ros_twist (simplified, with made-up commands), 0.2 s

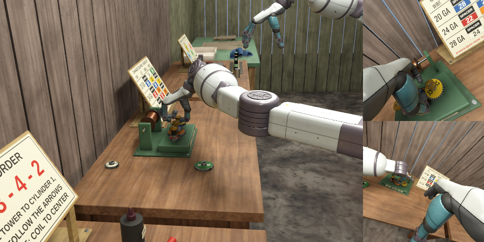R 619 -462 1232, 0 0 -100, 100 0 0, 119, tips 21 -14 152, 30 130 154, 6 130 155. L 951 -266 929, 1 -1 -100, -98 -18 0, 17, tips 23 -32 133, 26 -85 135, 9 -54 93. Camera 427 1154 1483, 31 -89 -34, -95 -32 -4

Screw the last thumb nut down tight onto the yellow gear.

right_twist: {linear: {x: -0.001, y: -0.003, z: 0.000}, angular: {x: 0.00, y: 0.00, z: 0.00}}
right_gripper: {position: 0.119}
right_thumb: {thumb_x: 0.000, thumb_y: 0.000, thumb_z: 0.000}
right_index: {index_x: 0.000, index_y: 0.000, index_z: 0.000}
right_middle: {middle_x: 0.000, middle_y: 0.000, middle_z: 0.000}
left_twist: {linear: {x: -0.091, y: -0.080, z: -0.004}, angular: {x: 0.00, y: 0.00, z: 0.00}}
left_gripper: {position: 0.016}
left_thumb: {thumb_x: 0.008, thumb_y: 0.001, thumb_z: 0.000}
left_index: {index_x: 0.000, index_y: 0.000, index_z: 0.000}
left_middle: {middle_x: 0.000, middle_y: 0.000, middle_z: 0.000}
